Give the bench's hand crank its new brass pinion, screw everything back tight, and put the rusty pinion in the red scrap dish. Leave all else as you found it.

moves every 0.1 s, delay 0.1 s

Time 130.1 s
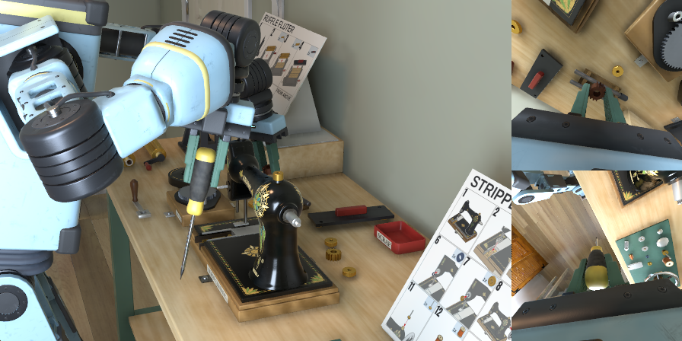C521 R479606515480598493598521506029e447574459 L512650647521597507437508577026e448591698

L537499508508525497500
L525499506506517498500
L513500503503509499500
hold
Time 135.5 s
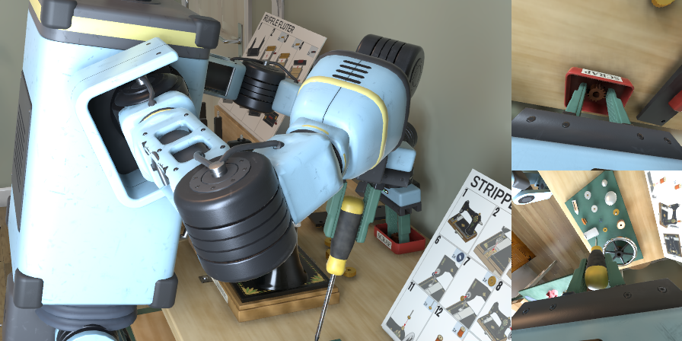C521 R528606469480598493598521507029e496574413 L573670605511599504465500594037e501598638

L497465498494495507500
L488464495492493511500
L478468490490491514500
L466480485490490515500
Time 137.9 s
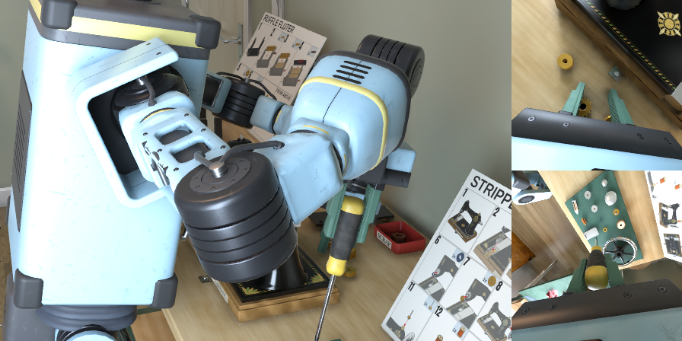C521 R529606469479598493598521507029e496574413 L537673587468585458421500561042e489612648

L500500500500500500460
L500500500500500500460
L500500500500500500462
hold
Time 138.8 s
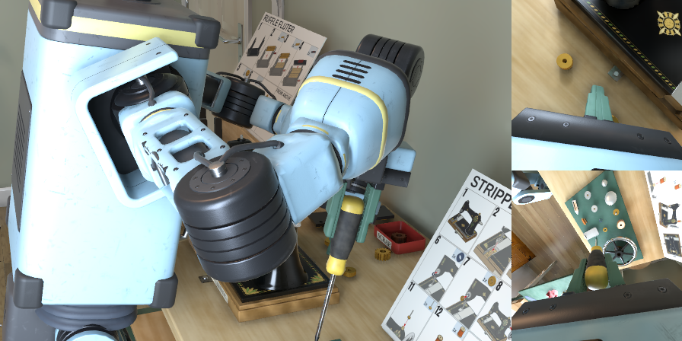C521 R528606469480598493598521507029e496574413 L537673587468585458421500561000e489612648

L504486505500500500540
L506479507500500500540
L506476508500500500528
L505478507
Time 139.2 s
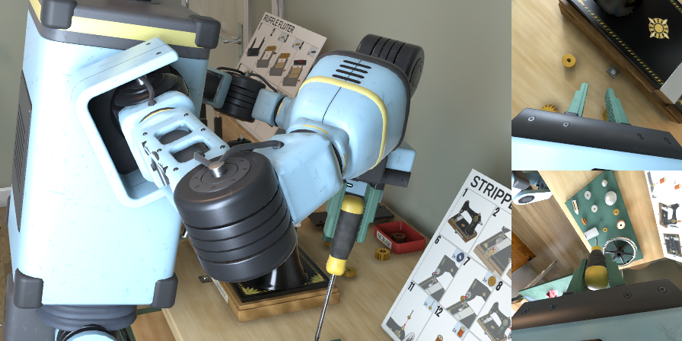C521 R528606469480598493598521507029e496574413 L539665590468585458421500561046e490608650

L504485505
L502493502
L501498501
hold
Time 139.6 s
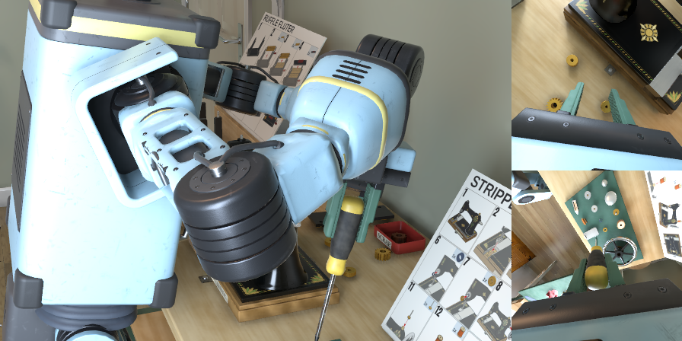C521 R528606468479598493598521507029e496574413 L540660591468585458421500561046e491606651

L500500500
L500500500501499500500
L503500499504493500500
L506500499507486500500
L508500499510479500500
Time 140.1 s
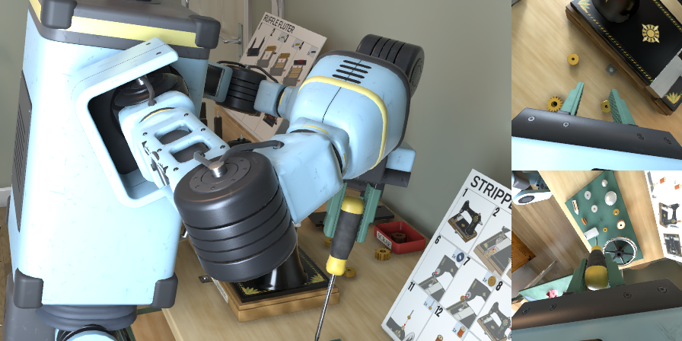C521 R528606469480598493598521507029e496574413 L541660591471587460416498555046e491605652

L510500499512474499500
L512499499512470498500
L512499499511469498500
L512499498509468497500
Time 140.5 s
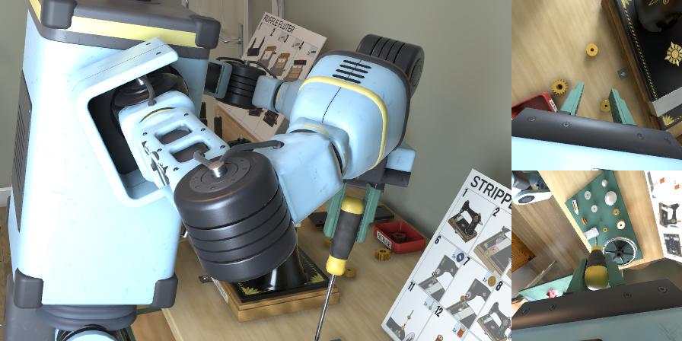C521 R528606469480598493598521507029e496574413 L546660591488594467402492516046e490603654

L512498498507467496500
L512498499506467496500
L512498499504468495500
L513498499502468494500
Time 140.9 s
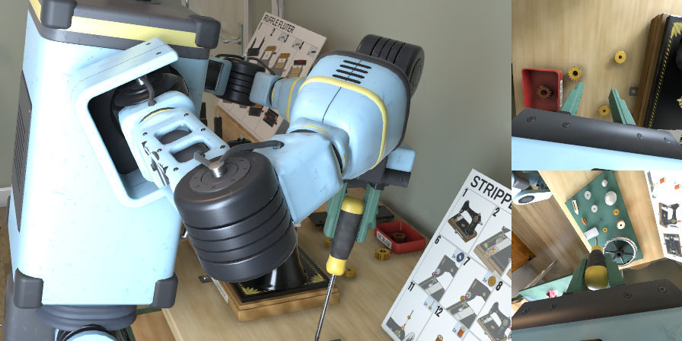C521 R528606469480598493598521507029e496574413 L551660590507597476406498466046e490602655

L512498499501467494500
L512498498500467493500
L512498498498468492500
L512497499496468492500
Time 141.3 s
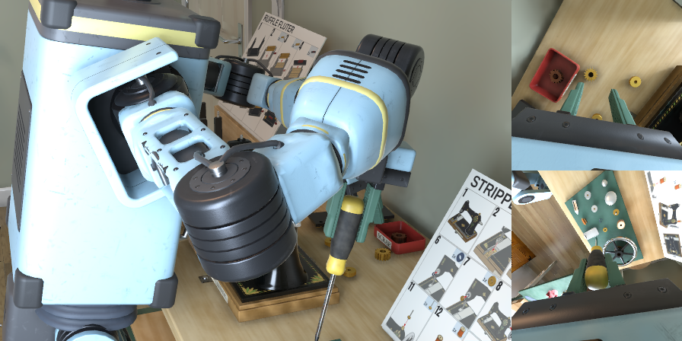C521 R528606469480598493598521507029e496574413 L557659589527595485434507425046e490604654

L512497499495468491500
L511497499493469490500
L511497499492471490500
L509497499493477491500
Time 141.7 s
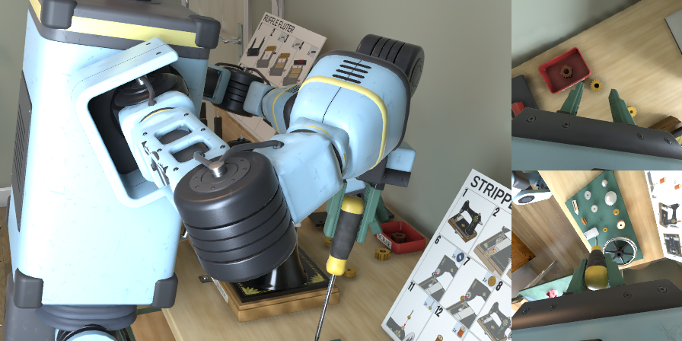C521 R528606468480598493598521507029e496574413 L562657589545589494476505403046e488609652

L506498499495484494500
L503499500498492497500
hold
L500500500500500500500
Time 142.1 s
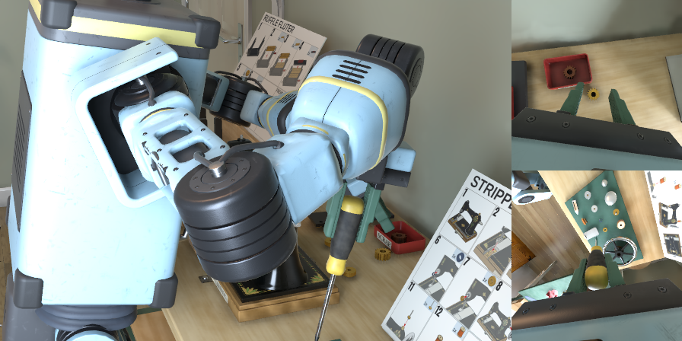C521 R528606468480598493598521507029e496574413 L564657589552585498496500400046e488612650

hold
hold
Le505488504
L500500499e510474507
L500500500e512467507
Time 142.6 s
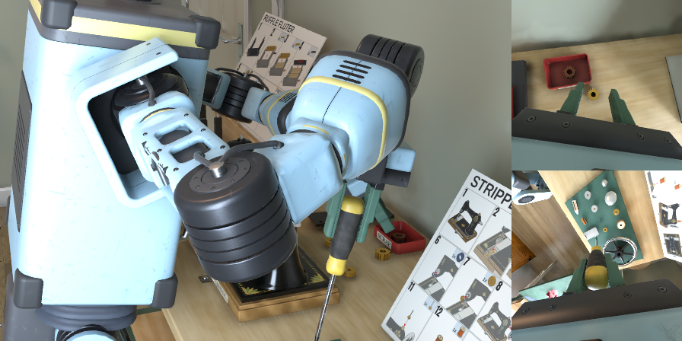C521 R528606469480598493598521507029e496574413 L564657589552585498496500400046e490606652

Le511466505
L500500500500500500500e511466502
Le511466499
Le510466497
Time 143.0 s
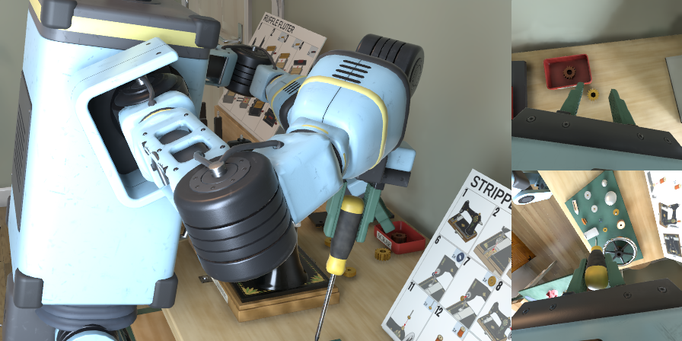C521 R528606469480598493598521507029e496574413 L564657589552585498497500400046e495591653

Le510466494
Le509466491
Le509466489
L500500499500501500500e508466486
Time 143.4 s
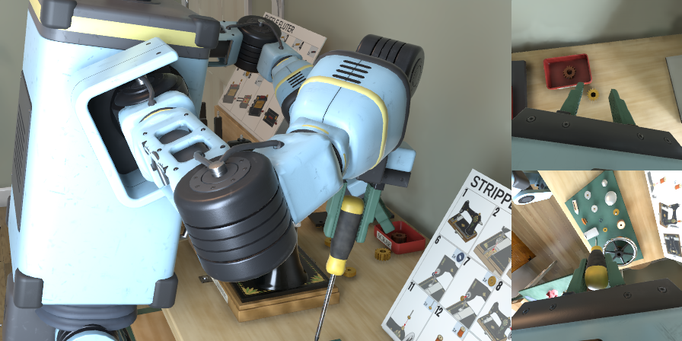C521 R528606469480598493598521507029e496573413 L564656589552585498497500400046e499576649

L499501499e508468483
Le507467481
Le506470479
Le503479484
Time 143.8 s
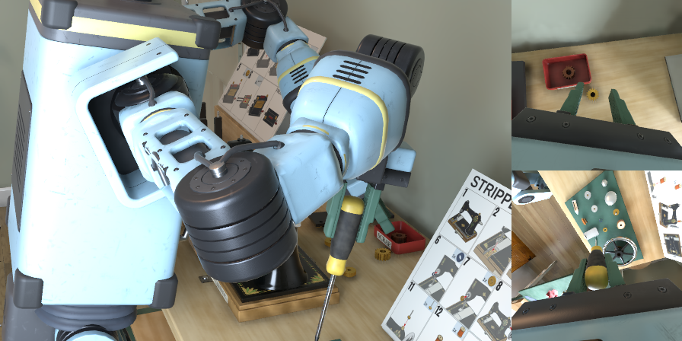C521 R528606469479598493598521507029e497574413 L564657589552585498496500400046e503563641

hold
hold
hold
hold
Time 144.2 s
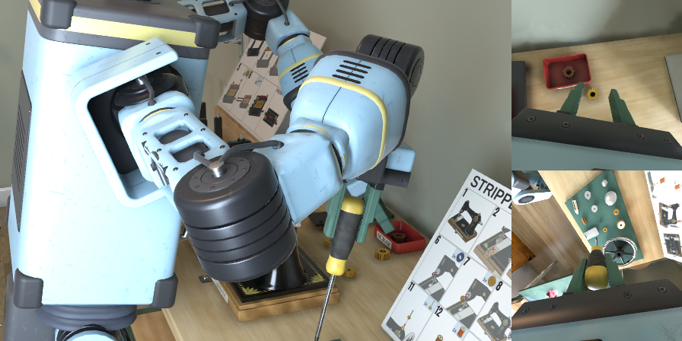C521 R528606469479598493598521507029e496574413 L564657589552585498496500400046e503561639

L499510501500496500496e501514503
L498521501500493500500e502529505
L499528501500493500500e501540506
L500529502500494500500e500537503
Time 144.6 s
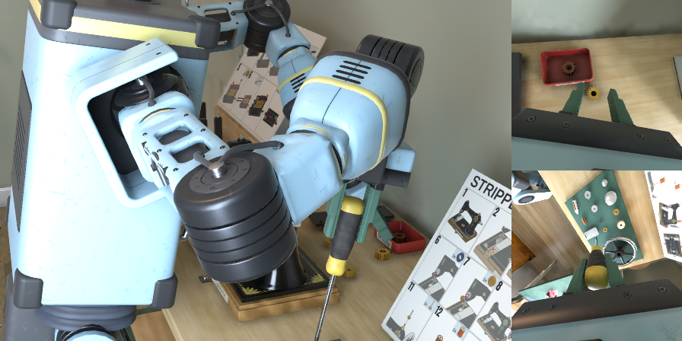C521 R528606469480598493598521507029e496574413 L563664589552585502504500400042e503572641

L499526502500496500500e500526499
L499519500e500516497
L500509499500500499500e500507498
L500503499
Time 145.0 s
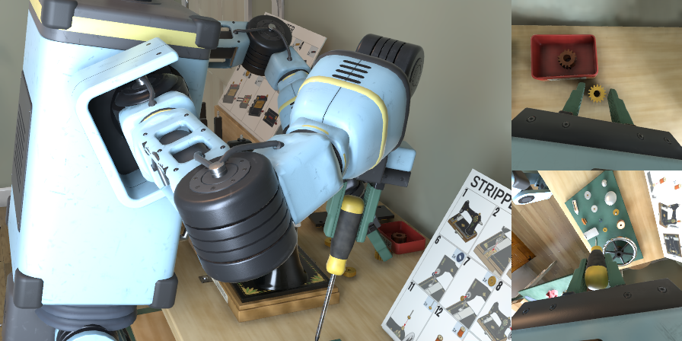C521 R528606468480598493598521507029e496574413 L563673589552585504507500400042e503580640

hold
hold
L500500500500500500460
L500500500500500500460
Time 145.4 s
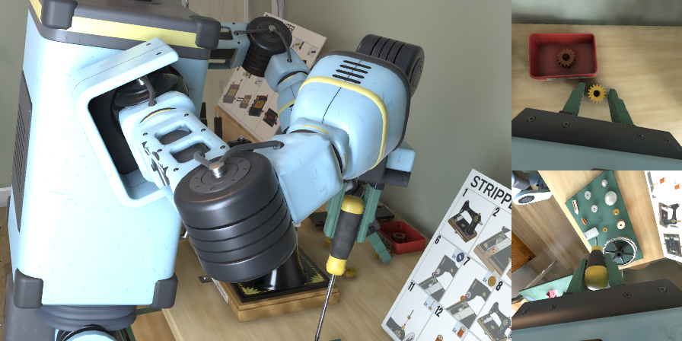C521 R528606469480598493598521507029e496574413 L563673589552585504507500400034e504580640

L500500500500500500467
hold
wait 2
L500487500500504501500
L499474499501509503500
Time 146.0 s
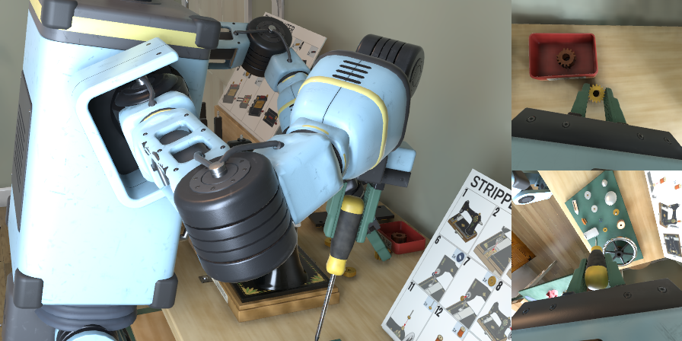C521 R528606469479598493598521507029e496574413 L563673589552585504506500400026e503578641

L497462500502517505500
L491458502502525507500e488464522
L480463509501530506500
L468475516500531505500
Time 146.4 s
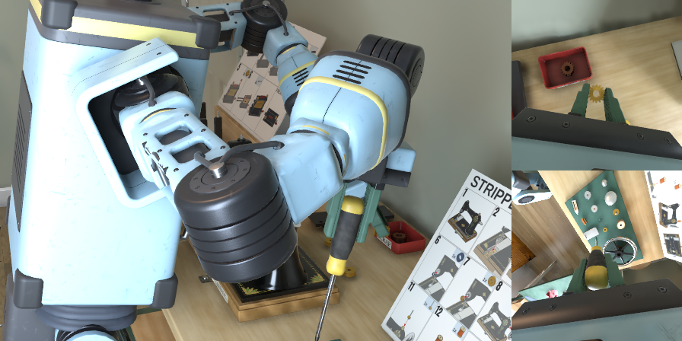C521 R528606468480598493598521507029e496573413 L560656590545589491476502403026e498563650

L458488522499530504500e469490546
L453495525499530502500e462505552
L450499527498530501500e457510550
L450499526497529499500e455504543
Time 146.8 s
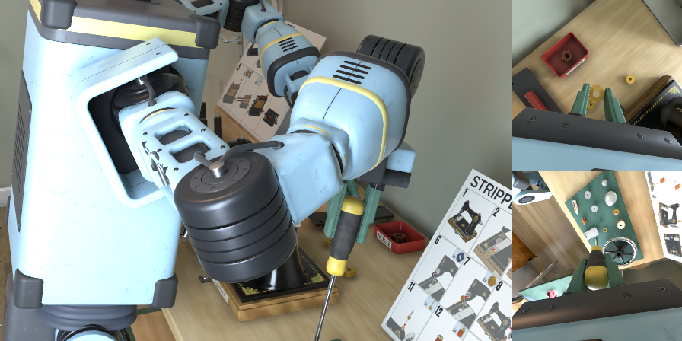C521 R528606469479598493598521507029e496573413 L542650599533590472436500423026e482562670

L452500525496527498500e455503537
L454500524495526498500e451514535
L462499520496522498500e455518529
L471499515496516498500e465513519
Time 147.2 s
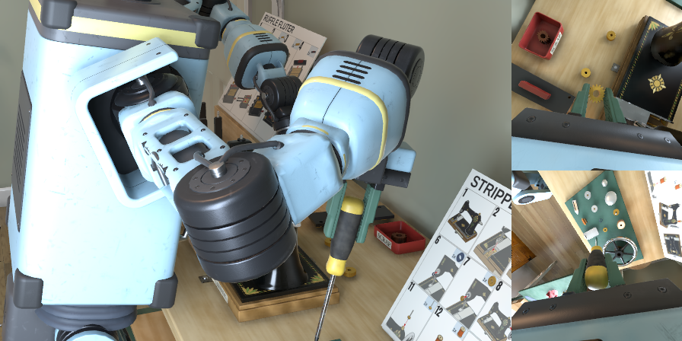C521 R528606468480598493598521507029e496574413 L522650610522587456411499454026e462566685

L483501508498509499500
L494500503
L499500500500501500500
hold
